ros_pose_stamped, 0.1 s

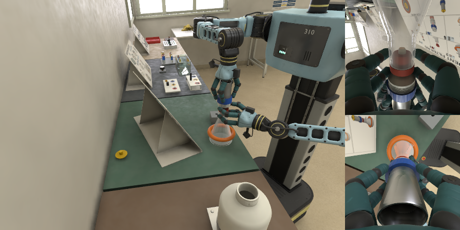R 420 -58 229, 0 1 -100, -99 -13 -1, 42, tips 19 -30 131, 19 29 131, -19 29 130, -19 -30 131. L 421 -55 163, 34 -94 0, 94 34 0, 34, tips 18 24 130, 19 -26 131, -19 -28 131, -19 25 131. Base. Camera 931 478 613, -38 -75 -54, -88 48 -6
right_pose: {position: {x: 0.4200, y: -0.0578, z: 0.2295}, orientation: {x: -0.753, y: 0.658, z: 0.000, w: 0.004}}
right_gripper: {position: 0.0424}
right_thumb: {thumb_x: 0.0188, thumb_y: -0.0296, thumb_z: 0.1306}
right_index: {index_x: 0.0186, index_y: 0.0291, index_z: 0.1305}
right_middle: {middle_x: -0.0186, middle_y: 0.0291, middle_z: 0.1302}
right_ring: {ring_x: -0.0186, ring_y: -0.0298, ring_z: 0.1307}
left_pose: {position: {x: 0.4206, y: -0.0546, z: 0.1627}, orientation: {x: 0.408, y: 0.577, z: -0.407, w: 0.579}}
left_gripper: {position: 0.0339}
left_thumb: {thumb_x: 0.0185, thumb_y: 0.0242, thumb_z: 0.1304}
left_index: {index_x: 0.0186, index_y: -0.0259, index_z: 0.1312}
left_middle: {middle_x: -0.0186, middle_y: -0.0275, middle_z: 0.1308}
left_ring: {ring_x: -0.0186, ring_y: 0.0255, ring_z: 0.1308}
base: {forward: 0.0000, left: 0.0000, turn_left: 0.000}

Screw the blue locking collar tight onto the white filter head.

right_pose: {position: {x: 0.4198, y: -0.0578, z: 0.2280}, orientation: {x: -0.516, y: 0.856, z: 0.003, w: -0.002}}
right_gripper: {position: 0.0269}
right_thumb: {thumb_x: 0.0179, thumb_y: -0.0155, thumb_z: 0.1276}
right_index: {index_x: 0.0236, index_y: 0.0071, index_z: 0.1235}
right_middle: {middle_x: -0.0136, middle_y: 0.0060, middle_z: 0.1233}
right_ring: {ring_x: -0.0136, ring_y: -0.0058, ring_z: 0.1237}
left_pose: {position: {x: 0.4200, y: -0.0539, z: 0.1633}, orientation: {x: 0.408, y: 0.577, z: -0.407, w: 0.579}}
left_gripper: {position: 0.0189}
left_thumb: {thumb_x: 0.0186, thumb_y: 0.0076, thumb_z: 0.1250}
left_index: {index_x: 0.0186, index_y: -0.0014, index_z: 0.1224}
left_middle: {middle_x: -0.0186, middle_y: -0.0030, middle_z: 0.1223}
left_ring: {ring_x: -0.0186, ring_y: 0.0013, ring_z: 0.1220}
base: {forward: 0.0002, left: -0.0001, turn_left: 0.000}
